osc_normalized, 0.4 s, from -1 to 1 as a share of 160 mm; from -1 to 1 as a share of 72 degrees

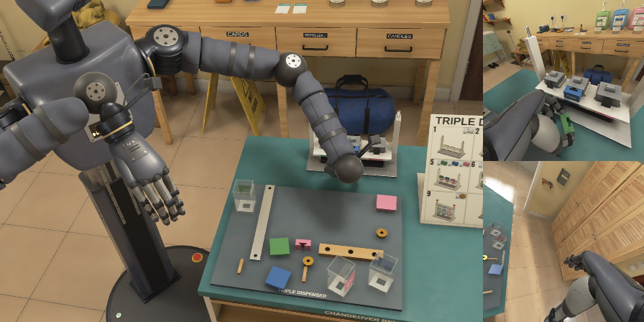R 484 -59 445, 0 0 -100, 100 0 0, 96, tips 15 -12 123, 21 106 124, 4 106 125, -13 107 122, -28 104 102. L 455 530 50, 7 50 -86, 99 -12 0, 20, tips 15 -23 124, 16 -72 126, 7 -44 67, -10 -40 59, -21 -40 54. Base. Camera 1115 -275 1123, -60 39 -70, 63 77 -12

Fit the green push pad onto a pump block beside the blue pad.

[0.000, 0.000, 0.000, 0.000, 0.000, 0.000, -1.00, 0.000, 0.000, 0.000, 0.000, 0.000, 0.000, 0.000, 0.000, 0.000, 0.000, 0.000, 0.000, 0.000, 0.000, 0.000, 0.000, 0.000, 0.067, 0.000, 0.000, 0.000, 0.89, 0.000, 0.038, 0.013, -0.003, -0.037, 0.011, 0.000, -0.003, -0.017, 0.001, -0.006, -0.014, -0.001, -0.004, -0.007, 0.000, 0.000, 0.000]
